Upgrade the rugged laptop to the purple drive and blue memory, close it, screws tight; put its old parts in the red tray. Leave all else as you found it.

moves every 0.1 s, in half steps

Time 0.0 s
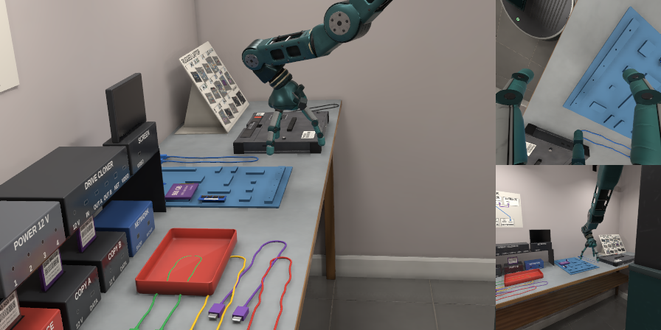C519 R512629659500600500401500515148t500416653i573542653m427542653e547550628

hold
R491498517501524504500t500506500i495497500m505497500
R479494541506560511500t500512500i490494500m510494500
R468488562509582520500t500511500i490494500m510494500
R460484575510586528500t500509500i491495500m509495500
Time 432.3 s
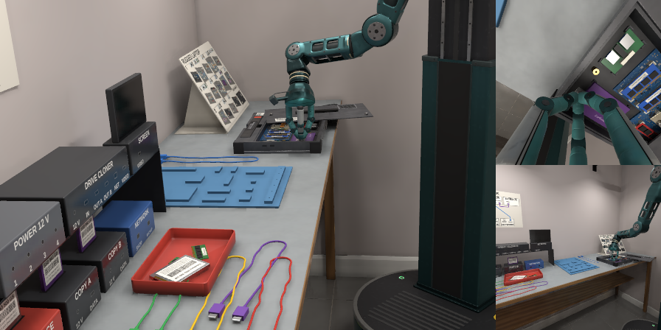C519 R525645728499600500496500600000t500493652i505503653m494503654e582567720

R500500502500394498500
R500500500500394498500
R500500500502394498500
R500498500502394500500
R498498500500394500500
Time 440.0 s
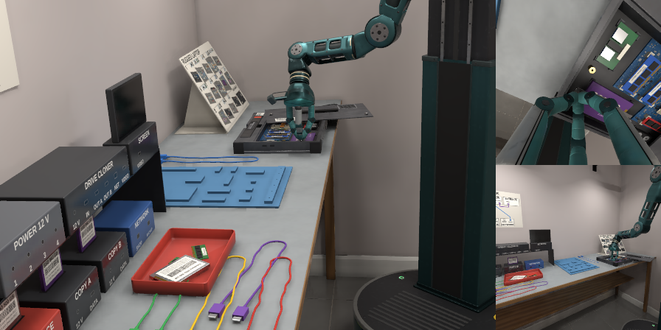C519 R525645728499600500508500600000t500493652i505503653m494503654e584568719

R500500500500394498500
R500498500500394498500
R500498500500394498500
R498500500502394500500
R500500500502394500500
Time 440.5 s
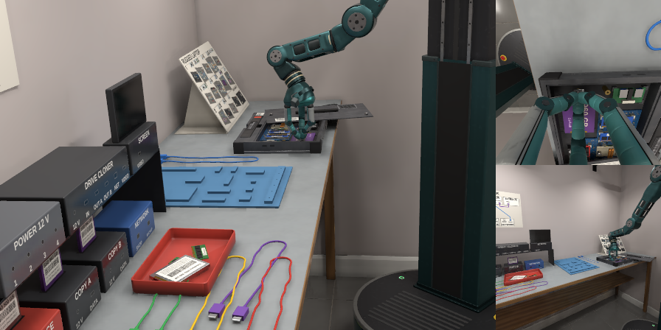C519 R525645728499600500420499560000t500493652i505503653m494503654e569560720

R500500500502394498500
R498498500500394498500
R500500498500394500500
R500500498502396500500
R500500498502396500500
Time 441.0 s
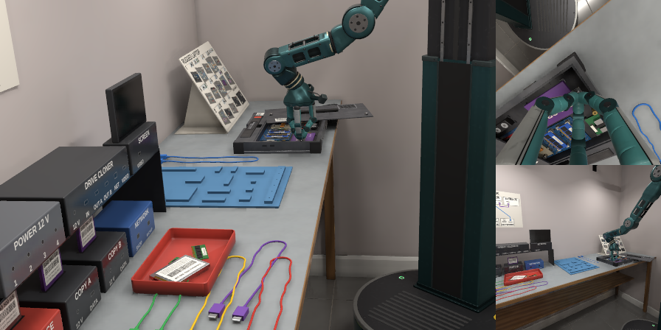C519 R525644728500600500407500464000t500493652i505503653m494503654e569561713

R500500498500394500500
R502502498500394500500
R502500500502394502500
R500500500502394502500
R500500500500396502500
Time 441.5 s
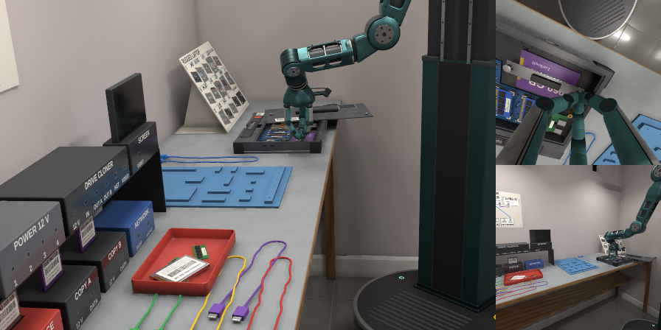C519 R525644728500600500480500402000t500493652i505503653m494503654e585569708

R502502498500396502500
R502502498500394502500
R500500498500394502500
R500500500500400502500
R500500500500408502500
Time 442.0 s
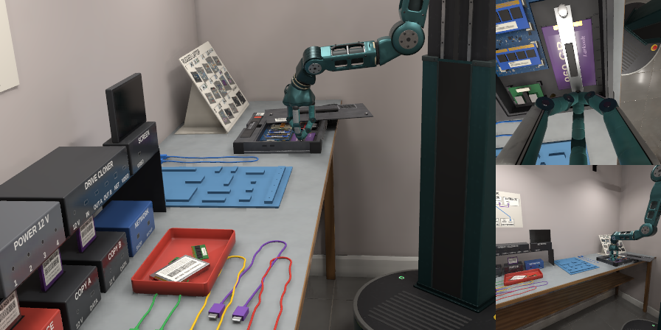C519 R525644728501600500571499430000t500493652i505503653m494503654e601573708

R500500500500418502500
R500500502500448502500
R500500502500480502500
hold
hold
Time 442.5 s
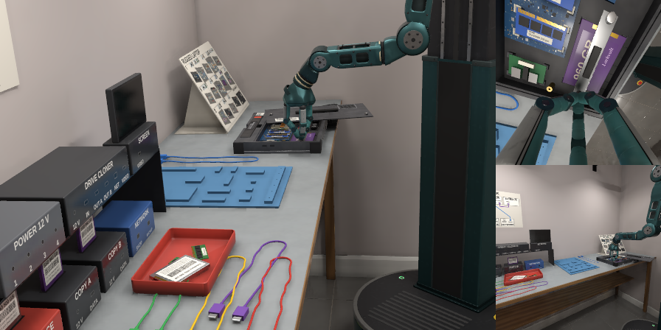C519 R525644728500600500593500464000t500493652i505503653m494503654e605574708

R500510500
R500520500500506500500
R502514500498534500500
R502514498498562498500i477487484m524486482
R500514498498580498500
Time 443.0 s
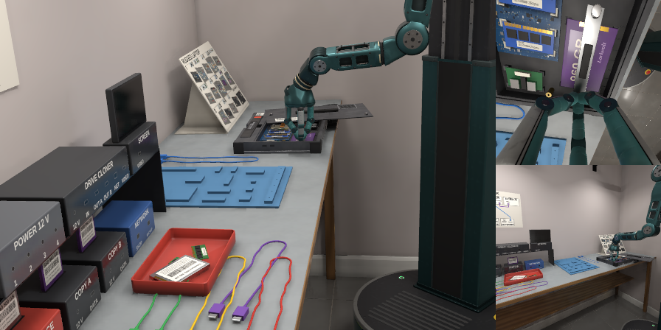C519 R525645729499600500582500443000t500493652i505503653m494504654e603573708

R500514498500594498500
R501514496500604498500
R501514496500608498500
R501514496500608498500
R501514496498608498500
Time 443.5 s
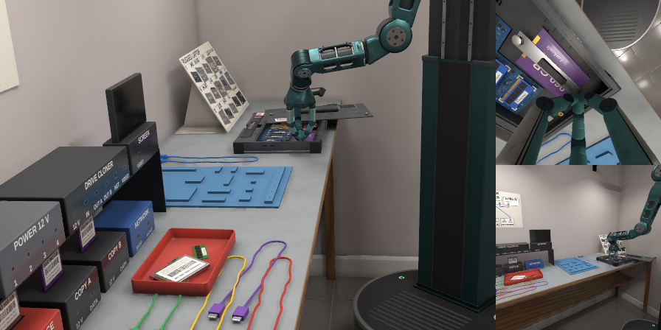C519 R525645729499600500501500400000t500493652i505503652m494503654e589570707

R499514496498608498500
R499514496500608498500
R498514498500608498500
R498512498498606498500
R496512497498606500500
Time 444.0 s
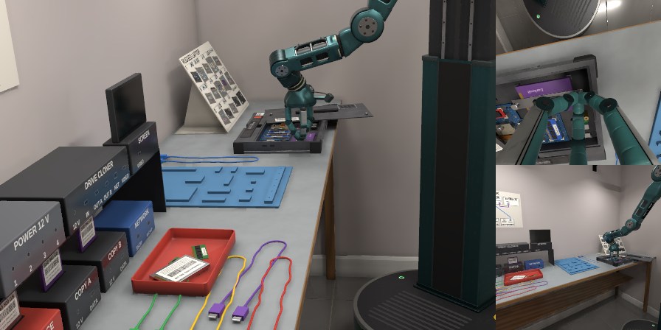C519 R525646729499600500422500438000t500493652i504503652m494503654e571562711

R496512497498608500500
R498512500498608498500i479488485m523487483
R498512500498608498500
R500512500500608500500
R500512500500608500500
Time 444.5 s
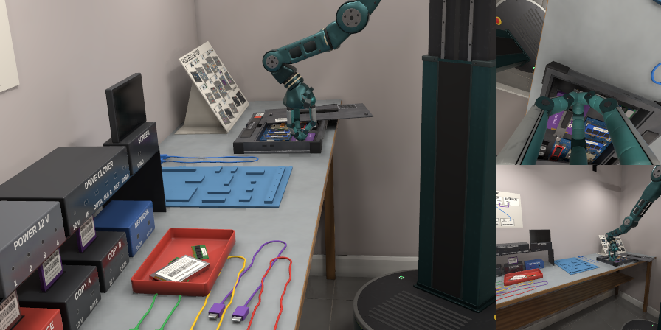C519 R525646728500600500405500532000t500493652i504502652m494503654e565558719

R502512500498608500500i478487484m524486482
R504510499498608500500
R505510497498606500500
R505510497498606500500
R503512494498608500500
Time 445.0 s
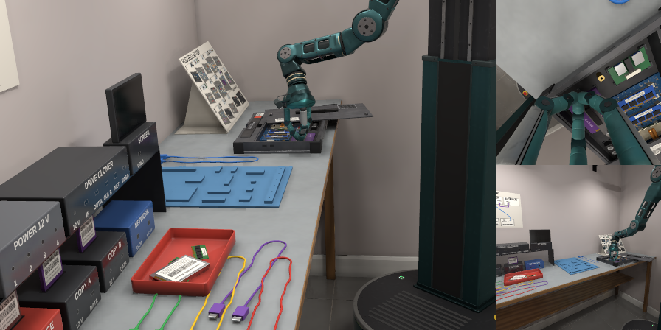C519 R525646729500600501476499597000t500492652i505503653m494503654e579565721

R503512494498608500500
R503512494498608502500
R501514494498608502500
R499514494500608500500
R499514494500608500500
